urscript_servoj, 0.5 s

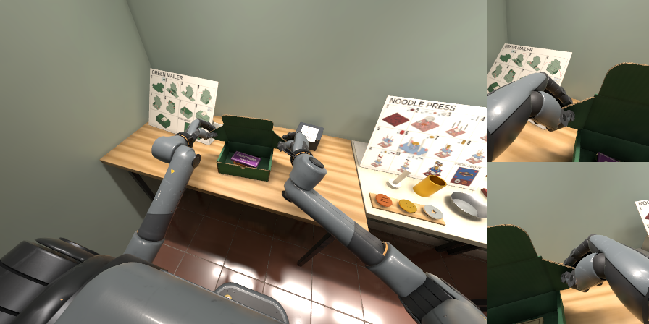R joints 32 30 -52 107 -18 -56 117, 630 30 950, 52 61 -59, 85 -43 31, 0, tips 16 40 123, 24 53 124, 6 55 125, -14 43 56. L joints -2 18 4 124 14 -48 56, 600 303 952, 64 -48 -60, -75 -58 -32, 0, tips 16 -40 122, 24 -53 124, 6 -54 124, -13 -42 57. Torso joints 598. Head 18 47. Camera 125 25 1353, 65 21 -73, 31 -95 0
servoj([0.5606, 0.5243, -0.9081, 1.8678, -0.3166, -0.9694, 2.0455]) # right
rq_move(255) # right
set_thumb([0.016, 0.040, 0.123]) # right
set_index([0.024, 0.053, 0.124]) # right
set_middle([0.006, 0.055, 0.125]) # right
set_ring([-0.014, 0.043, 0.056]) # right
servoj([-0.0425, 0.3095, 0.0659, 2.1629, 0.2510, -0.8357, 0.9711]) # left
rq_move(255) # left
set_thumb([0.016, -0.040, 0.122]) # left
set_index([0.024, -0.053, 0.124]) # left
set_middle([0.006, -0.054, 0.124]) # left
set_ring([-0.013, -0.042, 0.057]) # left
set_torso([0.598])
set_head([0.3122, 0.8198])

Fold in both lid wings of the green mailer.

servoj([0.5855, 0.3886, -0.9150, 1.8276, -0.3679, -1.2239, 2.1389]) # right
set_thumb([0.022, 0.068, 0.109]) # right
set_index([0.023, 0.040, 0.118]) # right
set_middle([0.006, 0.038, 0.116]) # right
set_ring([-0.013, 0.043, 0.056]) # right
servoj([-0.0021, 0.2002, -0.0100, 2.1614, -0.0853, -0.9663, 1.2319]) # left
set_thumb([0.021, -0.066, 0.109]) # left
set_index([0.023, -0.041, 0.118]) # left
set_middle([0.006, -0.039, 0.117]) # left
set_ring([-0.013, -0.041, 0.058]) # left
